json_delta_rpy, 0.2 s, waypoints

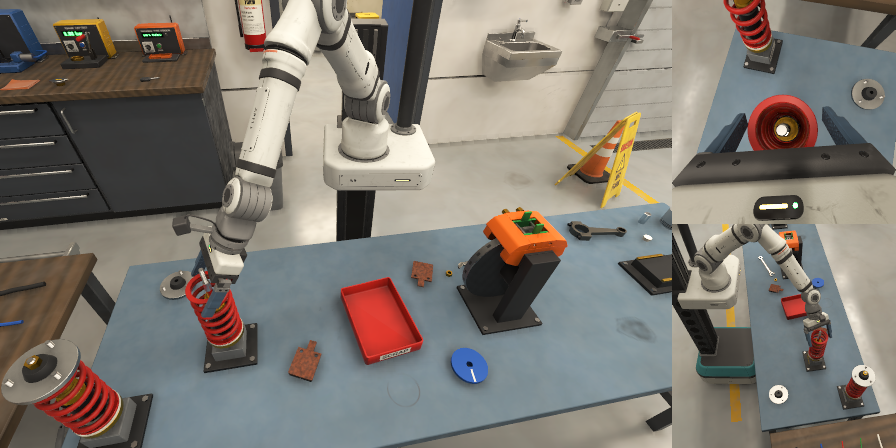R 607 -363 982, 25 -50 -83, -89 -45 0, 100. Base. Camera 1017 -105 1528, -74 1 -67, 1 100 1

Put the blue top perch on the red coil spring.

{"arm": {"position": {"x": -7.4, "y": 17.3, "z": 29.3}, "rotation": {"roll": 0.0, "pitch": 0.0, "yaw": 3.7}, "grip": 1.00}, "base": {"forward": 0.2, "left": 0.0, "turn_left": 0.0}}
